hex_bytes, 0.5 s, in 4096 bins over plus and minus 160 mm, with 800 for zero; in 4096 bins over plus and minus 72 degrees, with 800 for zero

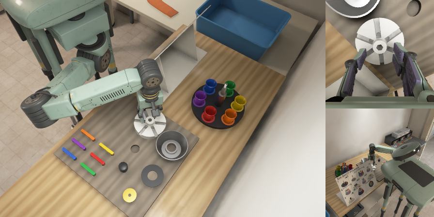R -18 840 492, 0 100 0, -96 0 -28, 56. Base. Camera 1826, 3 85 53, 100 -4 0

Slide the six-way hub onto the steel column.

7F97FB9C380080080087F800800800
